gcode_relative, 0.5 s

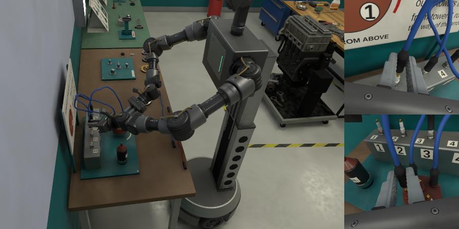R 608 6 168, 80 44 -40, 48 -88 0, 16. L 781 96 216, 78 -48 -40, -52 -85 0, 16. Base. Camera 693 1225 1251, -21 -72 -66, -97 21 8

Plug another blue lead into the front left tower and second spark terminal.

T1 G91 G1 X-0.7 Y1.9 Z-16.9 A0.0 B-0.2 C-0.2 S0.1
T2 G91 G1 X-1.0 Y-2.4 Z-16.5 A-0.2 B-0.2 C0.0 S0.1
